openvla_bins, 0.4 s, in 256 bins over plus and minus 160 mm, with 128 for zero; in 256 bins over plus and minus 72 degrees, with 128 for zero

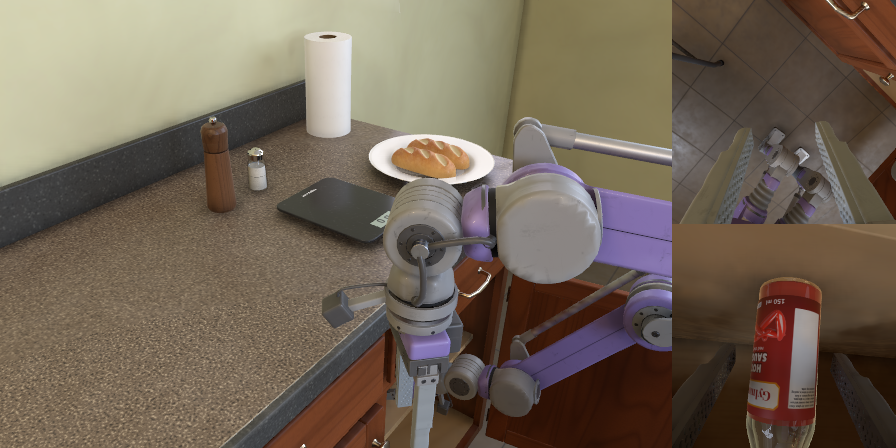R 77 355 1359, -77 20 61, -49 43 -76, 80. L 82 210 657, 1 87 49, -16 -48 86, 52. Camera 1455, 0 -87 -49

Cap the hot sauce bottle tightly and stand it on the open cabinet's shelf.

145 131 118 128 128 128 254 128 128 128 128 128 128 166
